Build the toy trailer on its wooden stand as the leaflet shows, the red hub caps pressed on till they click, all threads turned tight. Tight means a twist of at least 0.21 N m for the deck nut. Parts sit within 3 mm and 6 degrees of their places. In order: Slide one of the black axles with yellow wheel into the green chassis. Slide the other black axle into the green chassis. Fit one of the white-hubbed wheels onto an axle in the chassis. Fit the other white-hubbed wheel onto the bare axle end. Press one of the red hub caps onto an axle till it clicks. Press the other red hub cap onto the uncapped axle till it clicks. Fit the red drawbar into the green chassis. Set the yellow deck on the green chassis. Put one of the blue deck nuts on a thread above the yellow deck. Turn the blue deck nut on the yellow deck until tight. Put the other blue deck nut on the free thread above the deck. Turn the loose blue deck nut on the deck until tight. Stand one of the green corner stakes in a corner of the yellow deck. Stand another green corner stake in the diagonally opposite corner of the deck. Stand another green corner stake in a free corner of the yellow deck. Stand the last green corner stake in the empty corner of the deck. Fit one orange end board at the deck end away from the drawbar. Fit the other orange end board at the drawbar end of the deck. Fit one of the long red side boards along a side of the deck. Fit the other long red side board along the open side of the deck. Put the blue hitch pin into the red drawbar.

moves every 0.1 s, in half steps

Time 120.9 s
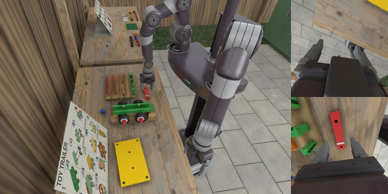C543 R508721502501600501598499521062e510592503 L554679347501600500459500591094e565557372

R501548503e461548497 Le501500503
R499542502499500502500e465544497
R501532503e478534499 Le499500502
R504524502e483526498
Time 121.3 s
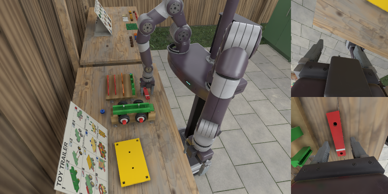C543 R508729503501600500598499521062e503602502 L554679347501600500459500591094e566558372

R502510501e493514501
R502504501
hold
hold
hold
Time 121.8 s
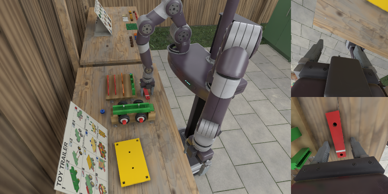C543 R508730502501600500598499521062e502604502 L554679347501600500459500591094e566558372

R502498501500500500460
R502498501500500500460
R502500501498498499460
R501500503498498499473
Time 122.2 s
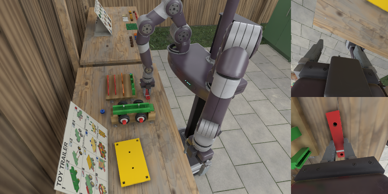C543 R508730502501600500598499521027e502603502 L554679347501600500459500591094e566558372

R501500503500500500500
hold
hold
hold
hold
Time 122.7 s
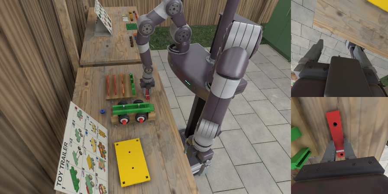C543 R508730502501600500598499521027e502603502 L554679347501600500459500591094e566558372

R500478500e496480500 Le498500499
R502454496500494500500e496456495 Le496500498
R504432480500474500500e509432480 Le497500496
R510420460500450500500
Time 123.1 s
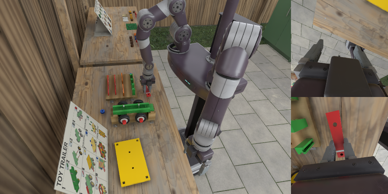C543 R509720500501600500594499533027e503595500 L554679347501600500459500591094e566558372

R515416433500430500500
R521420414498420499500
R523428401498414499500
R523434397499412497500e574442446
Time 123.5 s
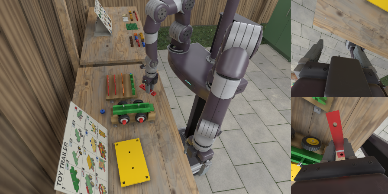C543 R512706484500600501567500574027e514579486 L554679347501600500459500591094e566558372

R524442395499410497500e578456460
R522450394500410500500e563466461
R527468394500412500500e544484451
R524486404498420499500e528500451 L501498503
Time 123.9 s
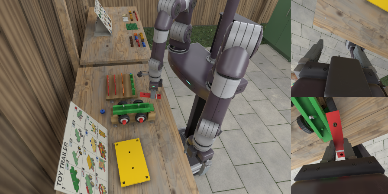C543 R516696463499600502511498599027e528572477 L554679347501600500459500591094e566558372

R517508434497444496500e512516465 Le498500499
R508518468496472498500
R503516490498490499500
hold
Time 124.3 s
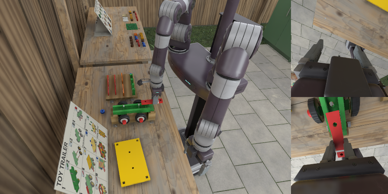C543 R518699453500600501484499599027e529575471 L554679347501600500459500591094e566557372

hold
hold
hold
hold
R500498504
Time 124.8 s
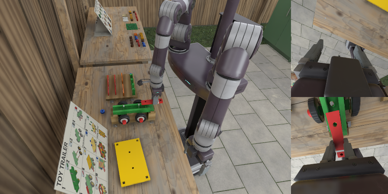C543 R518699453500600501484499599027e529575471 L554679347501600500459500591094e566557372

hold
hold
hold
R503504504508500502500
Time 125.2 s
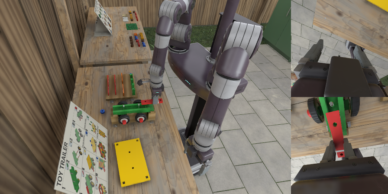C543 R518699454500600502484498599027e529575471 L554679347501600500459500591094e566557372

R503508504517500502500
R503514504523500503500
R501518503522500505500
R501520503513500505500
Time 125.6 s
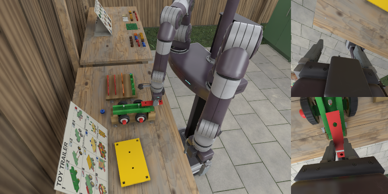C543 R518702454498599516484484598027e530579466 L554679347501600500459500591094e566557372

R501518503
R501512503500500500500
R501508503
hold
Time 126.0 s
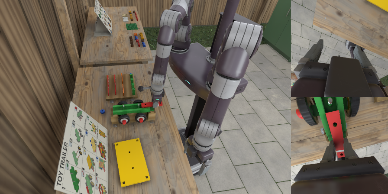C543 R518705454497598518485482597027e530583464 L554679347501600500459500591094e566557372

R502502501
R501500498498500499500
R501500498494500499500
R502500501488500498500
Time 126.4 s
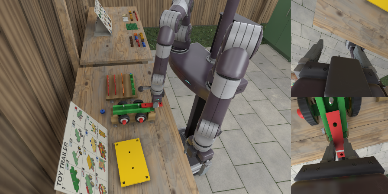C543 R518705453498599515485485598027e529583464 L554679347501600500459500591094e566557372

R501502503481500497500
R503502504480500496500
R501502503481500497500
R500502504488500498500
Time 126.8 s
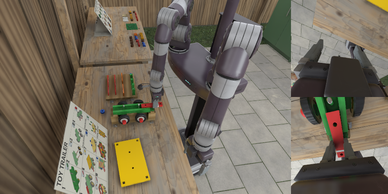C543 R519706453500600503484497599027e527581466 L554679347501600500459500591094e566557372

R500502504
R501502503
R501502503
hold
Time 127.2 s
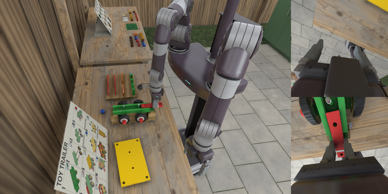C543 R518707454501600501484499599027e526582466 L554679347501600500459500591094e566557372

R501500503
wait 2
R501504503
R501510503
R501508503
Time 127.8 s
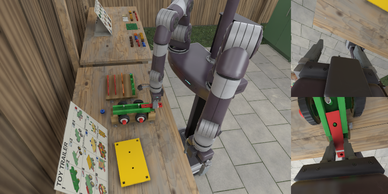C543 R518708454501600501484499599027e526583466 L554679347501600500459500591094e566557372

R501502503500500500523
R501502503500500500500
hold
hold
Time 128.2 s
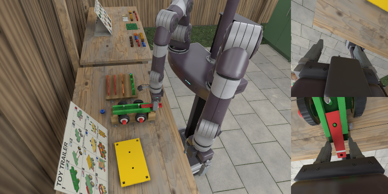C543 R518709454501600501484499599050e526583466 L554679347501600500459500591094e566557372

hold
hold
R501472503 L484484501500524500500
R499446502500502500540 L461476497500552500500
R496432495500512500540 L426494490500578500500
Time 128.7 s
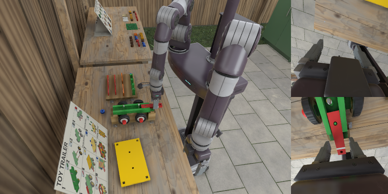C543 R518705454500600501484500599055e527578468 L552678346501600501470500595094e564557374

R485434485500528500524 L398526487500592500500
R458452455500554500500 L383550486500598500500
R430478427500578500500 L381564485499596502500
R418504411500586500500 L384572484501590503500
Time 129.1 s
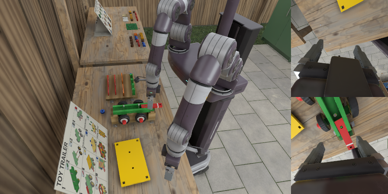C543 R510694445500600500520500598094e526573468 L528686343502600501542499591094e549568371

R416518410500584500500 L389576484501586503500
R418530411500580500500 L392580486499584502500
R421538415499578502500 L399584490498580504500
R422546416499576502500 L413588493498570504500
